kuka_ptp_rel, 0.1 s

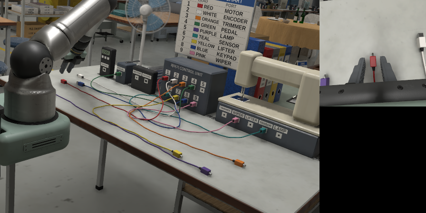R joints -11 60 43 80 -21 32 -42, 537 476 864, 1 50 -87, 100 -1 0, 30. Torso joints 515. Base. Camera -615 -978 1364, 75 58 -32, 64 -76 14

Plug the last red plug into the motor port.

PTP_REL {A1 -0.30, A2 0.98, A3 -0.44, A4 -0.17, A5 -0.28, A6 -0.79, A7 -0.14}
